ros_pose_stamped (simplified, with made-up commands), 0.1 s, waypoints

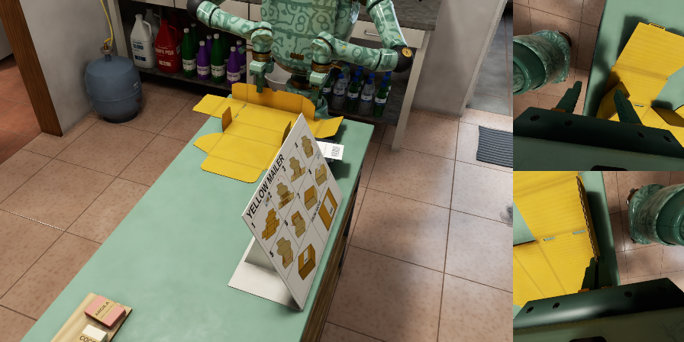R 436 -52 71, 5 0 -100, -100 0 -5, 3. L 416 164 64, 5 -1 -100, 100 1 5, 60. Base. Camera 1843 490 950, -71 -28 -65, -37 93 1
right_pose: {position: {x: 0.4360, y: -0.0520, z: 0.0713}, orientation: {x: -0.708, y: 0.706, z: -0.019, w: 0.020}}
right_gripper: {position: 0.0026}
left_pose: {position: {x: 0.4161, y: 0.1644, z: 0.0636}, orientation: {x: 0.704, y: 0.710, z: 0.014, w: 0.019}}
left_gripper: {position: 0.0595}
base: {forward: 0.0000, left: 0.0000, turn_left: 0.000}

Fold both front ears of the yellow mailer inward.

right_pose: {position: {x: 0.4347, y: -0.0523, z: 0.0707}, orientation: {x: -0.708, y: 0.705, z: -0.018, w: 0.019}}
right_gripper: {position: 0.0003}
left_pose: {position: {x: 0.4394, y: 0.1459, z: 0.0631}, orientation: {x: 0.703, y: 0.711, z: 0.015, w: 0.023}}
left_gripper: {position: 0.0600}
base: {forward: -0.0003, left: -0.0003, turn_left: 0.000}
